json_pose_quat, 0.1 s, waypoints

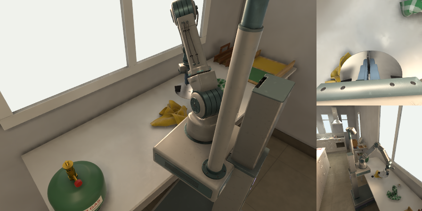R 374 -349 929, -4 3 -100, -65 -76 0, 4. Base. Camera -226 645 1650, 51 -60 -62, -77 -64 -1
{"arm": {"position": [0.374, -0.349, 0.929], "rotation": [0.006, -0.938, 0.345, 0.023], "gripper": 0.004}, "base": [0.000, 0.000, 0.000]}

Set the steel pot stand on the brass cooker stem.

{"arm": {"position": [0.415, -0.260, 0.974], "rotation": [0.009, -0.952, 0.304, 0.025], "gripper": 0.000}}
